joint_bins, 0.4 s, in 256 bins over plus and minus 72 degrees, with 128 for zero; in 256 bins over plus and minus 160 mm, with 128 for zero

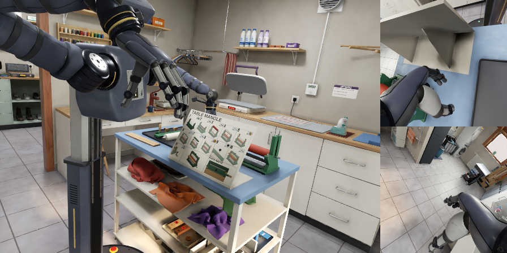R joints 41 119 -26 119 108 -59 17, 392 -444 416, 0 0 -100, 100 0 0, 96, tips 15 -12 123, 21 106 124, 4 106 125, -13 107 122, -28 104 102. L joints 55 97 -78 107 102 -61 -71, 332 497 126, -8 37 -92, -24 89 38, 56, tips 15 -11 125, 24 -82 126, 6 -83 126, -10 -40 66, -21 -39 60. Torso joints 811. Base. Camera 579 -872 499, -24 94 -24, 96 27 10

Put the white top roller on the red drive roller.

128 128 128 128 128 128 128 255 128 128 128 128 128 128 128 128 128 128 128 128 128 128 128 124 153 109 123 149 150 119 149 128 128 128 128 128 128 128 128 128 128 128 128 128 128 128 128 128 128 128
